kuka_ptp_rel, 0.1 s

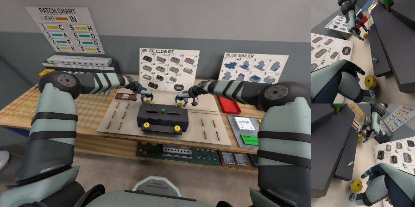R joints 118 17 26 77 -3 -28 -64, 608 -110 59, 0 -1 -100, 51 86 -1, 30, tips 12 10 104, 12 69 105, 5 37 62, -8 34 55. L joints 116 21 32 76 3 -29 -71, 609 113 60, 1 0 -100, -49 87 0, 29, tips 12 -10 104, 12 -69 106, 5 -36 62, -9 -34 55. Torso joints 675. Base. Head 6 49. Camera 134 8 585, 65 7 -76, 10 -99 0

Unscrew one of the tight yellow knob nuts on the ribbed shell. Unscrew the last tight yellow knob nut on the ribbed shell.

R: PTP_REL {A1 2.92, A2 0.28, A3 0.02, A4 1.55, A5 0.64, A6 -1.05, A7 0.92}
R: GRIP(30.1)
L: PTP_REL {A1 2.16, A2 0.10, A3 -0.18, A4 0.14, A5 -0.26, A6 -3.26, A7 -0.82}
L: GRIP(29.6)
